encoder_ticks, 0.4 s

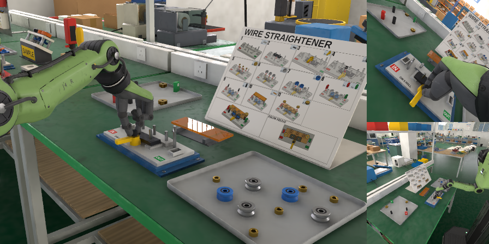R joints -15 8 116 -65 14, 403 -206 62, 0 0 -100, 99 -16 0, 3, tips 15 34 124, 16 60 126, 7 44 72, -10 40 64. Torso joints 821. Base. Camera -321 -765 423, 81 47 -35, 50 -86 1
1881,2143,3368,1311,2205,3,15,34,124,16,60,126,7,44,72,-10,40,64,821,0,0,2048

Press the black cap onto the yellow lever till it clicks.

1882,2141,3344,1332,2204,0,18,61,112,20,33,113,7,44,67,-10,41,60,820,0,0,2048
